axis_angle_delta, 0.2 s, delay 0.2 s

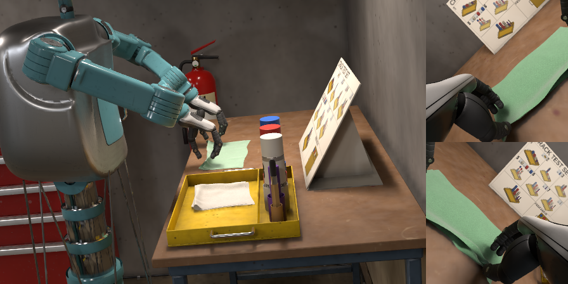R 376 82 41, 0 1 -100, 100 -1 0, 26, tips 15 26 124, 21 67 125, 4 67 125. L 380 293 40, 0 0 -100, -100 0 0, 26, tips 15 -26 124, 21 -67 125, 4 -67 125. Base. Camera 604 -1795 595, -10 96 -27, 99 7 -12

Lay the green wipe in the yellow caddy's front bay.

right position: 1.2 1.2 2.5; rotation: -0.05 -0.02 1.00 9.1; gripper: 5.5; thumb: 0.0 -1.5 0.0; index: 0.0 1.5 0.0; middle: 0.0 1.5 0.0
left position: 2.2 -1.2 2.6; rotation: 0.00 0.00 -1.00 9.7; gripper: 5.5; thumb: 0.0 1.5 0.0; index: 0.0 -1.5 0.0; middle: 0.0 -1.5 0.0
base: 0.0 0.0 0.0
